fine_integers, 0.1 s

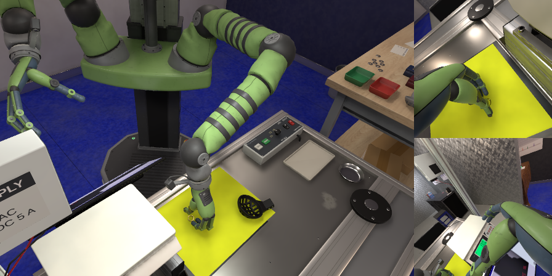R 654 -107 1151, 33 73 -60, 89 -45 -6, 118, tips 15 -28 141, 23 110 144, 6 110 144. L 693 220 818, -26 -25 -93, -66 -66 36, 30, tips 15 -18 147, 23 -63 144, 6 -63 144. Camera 1203 211 1625, -73 4 -68, -2 100 8
65374,-10728,115065,-20819,-12372,-9975,11810,1507,-2774,14082,2316,11015,14384,617,11043,14375,69293,22037,81825,25808,-10770,-2017,2992,1507,-1837,14706,2288,-6310,14399,614,-6349,14366

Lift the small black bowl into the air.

65379,-10700,115064,-20815,-12375,-9988,11810,1507,-2774,14083,2316,11015,14384,617,11042,14376,69300,22029,81423,25811,-10771,-2008,3018,1514,-1804,14702,2355,-6299,14410,612,-6361,14368
